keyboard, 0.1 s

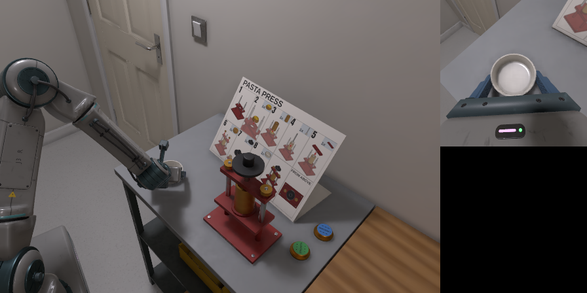R -161 758 749, 5 70 71, 100 0 -7, 90. Camera 1641, 1 65 76, 100 -2 0

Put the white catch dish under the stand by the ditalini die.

> r2 x13
